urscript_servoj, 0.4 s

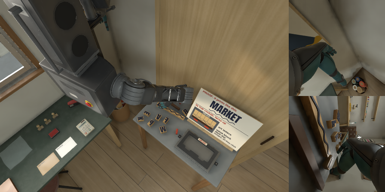R joints 52 40 -108 56 138 -78 155, 354 -245 49, -1 74 -67, -100 -1 0, 43, tips 15 7 125, 15 87 125, 6 44 75, -10 40 66. L joints -34 135 39 118 87 -86 119, 496 301 526, 1 -1 -100, -49 -87 0, 96, tips 15 12 123, 21 -106 124, 4 -106 125, -13 -107 122. Torso joints 743. Base. Camera -300 -553 1300, 44 32 -84, 50 -86 -6
servoj([0.9102, 0.6989, -1.8845, 0.9787, 2.4144, -1.3644, 2.6995]) # right
rq_move(141) # right
set_thumb([0.015, 0.007, 0.125]) # right
set_index([0.015, 0.087, 0.125]) # right
set_middle([0.006, 0.044, 0.075]) # right
set_ring([-0.010, 0.040, 0.066]) # right
servoj([-0.5974, 2.3556, 0.6874, 2.0675, 1.5105, -1.4976, 2.0805]) # left
rq_move(0) # left
set_thumb([0.015, 0.012, 0.123]) # left
set_index([0.021, -0.106, 0.124]) # left
set_middle([0.004, -0.106, 0.125]) # left
set_ring([-0.013, -0.107, 0.122]) # left
set_torso([0.743])
set_base([0.000, 0.000, 0.0000])

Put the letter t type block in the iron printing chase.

servoj([0.8534, 0.5976, -1.8682, 0.8464, 2.4148, -1.3674, 2.6658]) # right
rq_move(212) # right
set_thumb([0.015, 0.018, 0.125]) # right
set_index([0.015, 0.074, 0.125]) # right
set_base([0.000, 0.000, -0.0001])
